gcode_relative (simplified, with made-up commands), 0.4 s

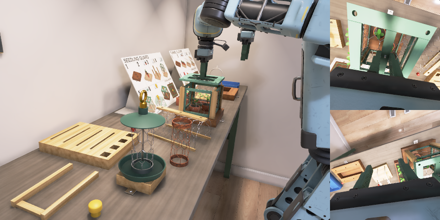R 330 -290 1122, 0 -1 -100, -1 100 -1, 66. L 464 -88 1041, 0 0 -100, -10 99 0, 21. Base. Camera 121 929 1225, 44 -84 -32, -88 -47 4

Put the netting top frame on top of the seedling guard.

T2 G91 G1 X-2.1 Y-2.9 Z-13.6 A0.0 B0.0 C-0.5 S0.0
